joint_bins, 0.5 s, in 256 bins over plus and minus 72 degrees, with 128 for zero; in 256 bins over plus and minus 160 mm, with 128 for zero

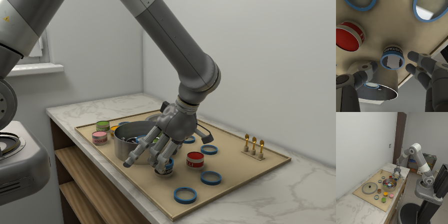R joints -10 32 -40 118 26 73 87, 474 -80 929, -5 40 -91, -98 -21 -4, 63, tips 0 -45 176, 30 42 178, 0 42 178, -30 125 157. Torso joints 762. Base. Camera 25 -630 1300, 61 73 -32, 77 -64 1

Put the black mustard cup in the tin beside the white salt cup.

130 131 129 128 131 127 126 108 128 128 128 128 129 128 128 129 128 128 128 128 128 128 128 128
